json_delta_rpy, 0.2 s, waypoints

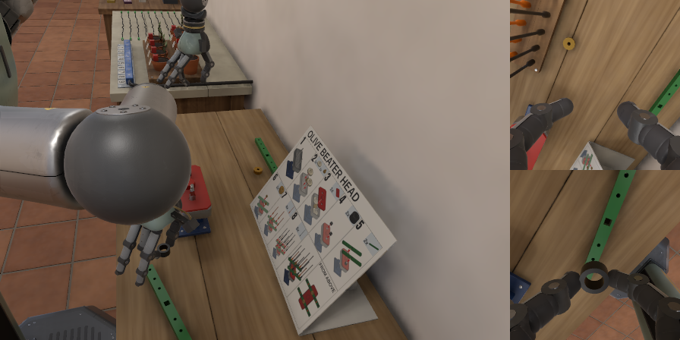R 377 -174 161, 0 0 -100, -77 -64 0, 20, tips 0 -20 144, 23 83 143, 0 17 145, -23 89 140. L 540 364 283, 0 0 -100, 94 35 0, 39, tips 0 29 145, 23 -102 129, 0 -27 147, -23 -103 129. Base. Camera 359 -710 746, 28 76 -59, 95 -30 8

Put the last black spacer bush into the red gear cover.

{"right": {"position": {"x": 10.4, "y": 46.2, "z": 24.4}, "rotation": {"roll": -0.1, "pitch": -0.2, "yaw": -0.1}, "grip": 0.04, "thumb": {"thumb_x": 0.0, "thumb_y": 9.1, "thumb_z": -3.2}, "index": {"index_x": 0.0, "index_y": -4.2, "index_z": 1.6}, "middle": {"middle_x": 0.0, "middle_y": -13.6, "middle_z": -5.0}, "ring": {"ring_x": 0.0, "ring_y": 0.7, "ring_z": -0.4}}, "left": {"position": {"x": -0.2, "y": -0.4, "z": 0.6}, "thumb": {"thumb_x": 0.0, "thumb_y": 0.6, "thumb_z": 0.0}, "index": {"index_x": 0.0, "index_y": -0.1, "index_z": -0.1}, "middle": {"middle_x": 0.0, "middle_y": 0.1, "middle_z": 0.1}, "ring": {"ring_x": 0.0, "ring_y": 0.5, "ring_z": 0.5}}, "base": {"forward": 0.7, "left": 0.2, "turn_left": 0.0}}
